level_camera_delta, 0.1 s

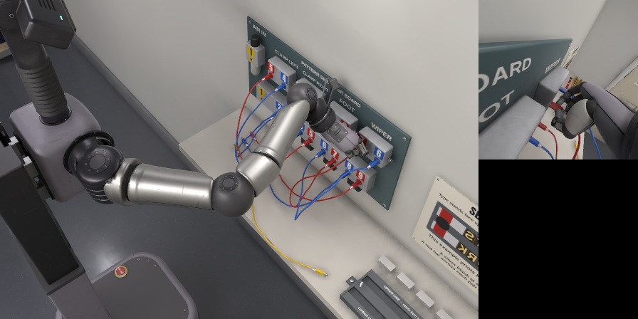R 244 1004 842, 38 90 21, 61 -7 -79, 0, tips 10 35 89, 14 54 94, 6 38 52, -9 37 46. Base. Camera 1269, -3 77 63, 100 4 0

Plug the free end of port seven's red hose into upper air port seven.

R499499501500499500500t500500499i500501499m500500500r500500500 B500500500
